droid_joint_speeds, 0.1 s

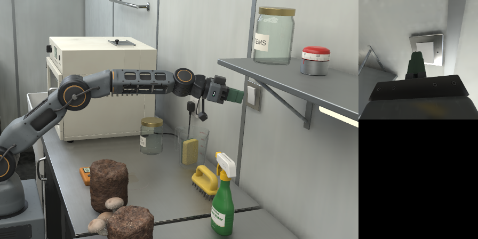R joints 10 41 50 131 -17 -129, 791 -169 1241, 90 -38 -20, 39 92 0, 0. Torso joints 470. Camera 62 -1427 1596, 37 88 -29, 93 -37 5

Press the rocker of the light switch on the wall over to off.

[-0.01, 0.14, -0.24, 0.22, -0.08, -0.23, 0.99, 0.000]
